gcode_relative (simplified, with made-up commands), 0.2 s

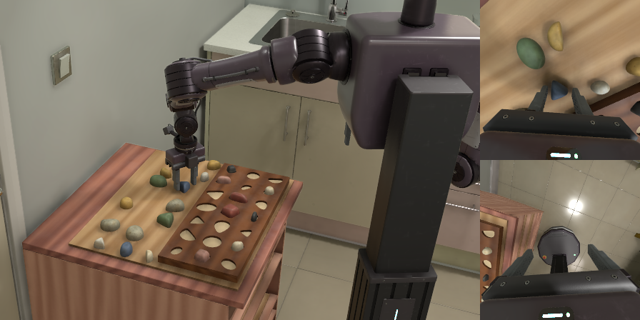R 373 -44 983, 0 0 -100, 0 -100 0, 110. L 384 494 830, 0 0 -100, 50 -87 0, 48. Base. Camera -1308 551 1915, 85 -11 -51, -10 -99 5

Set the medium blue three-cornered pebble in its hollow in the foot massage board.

T2 G91 G1 X0.0 Y0.0 Z0.0 A0.0 B0.0 C0.0 S27.9
